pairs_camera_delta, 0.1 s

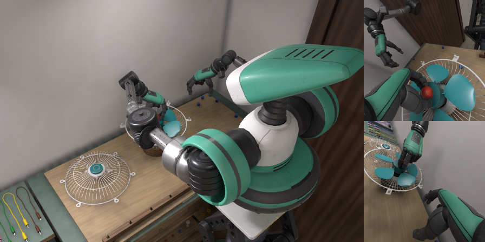R 85 -131 1541, -5 75 66, -98 -16 11, 76, tips 15 1 124, 24 92 125, 6 92 125, -10 40 66, -21 39 60. L -112 -21 1454, -4 75 66, -96 16 -24, 27, tips 15 -23 125, 24 -66 126, 6 -65 126, -10 -43 56, -22 -41 51. Base. Camera 1159, 4 -74 -67

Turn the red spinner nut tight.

R: position x=+0 y=+0 z=+0 grip=+1 thumb thumb_x=+0 thumb_y=-1 thumb_z=+0 index index_x=+0 index_y=+0 index_z=+0 middle middle_x=+0 middle_y=+0 middle_z=+0 ring ring_x=+0 ring_y=+0 ring_z=+0 little little_x=+0 little_y=+0 little_z=-1 | L: position x=+0 y=+1 z=-1 rotation rx=+0.5 ry=-9.4 rz=-8.4 grip=+3 thumb thumb_x=+0 thumb_y=+2 thumb_z=+0 index index_x=+0 index_y=-1 index_z=+0 middle middle_x=+0 middle_y=-2 middle_z=+0 ring ring_x=-1 ring_y=+0 ring_z=+0 little little_x=+0 little_y=+0 little_z=+0 | base forward=+0 left=+0 turn_left=+0.0
